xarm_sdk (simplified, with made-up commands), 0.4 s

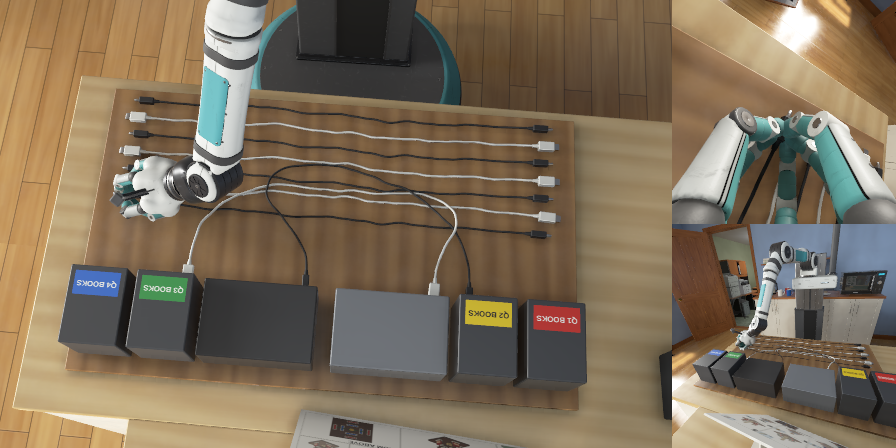R 596 -372 53, -8 -72 -69, -92 32 -23, 7, tips 0 -10 143, 8 -3 143, 5 8 143, -5 14 145, -12 -8 144. Base. Camera 1075 31 1412, -31 -2 -95, -7 100 0
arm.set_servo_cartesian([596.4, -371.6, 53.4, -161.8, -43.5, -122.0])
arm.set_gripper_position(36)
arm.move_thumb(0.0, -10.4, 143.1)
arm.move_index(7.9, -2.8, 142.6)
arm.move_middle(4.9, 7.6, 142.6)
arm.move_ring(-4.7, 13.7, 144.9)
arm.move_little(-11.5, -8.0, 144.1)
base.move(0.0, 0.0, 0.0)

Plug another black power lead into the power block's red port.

arm.set_servo_cartesian([596.0, -360.2, 95.3, -161.1, -45.2, -107.3])
arm.set_gripper_position(0)
arm.move_thumb(0.0, -2.6, 137.9)
arm.move_index(-4.4, 1.7, 134.0)
arm.move_middle(-2.6, -3.2, 134.0)
arm.move_ring(2.2, -3.2, 134.0)
arm.move_little(3.0, 1.8, 133.6)
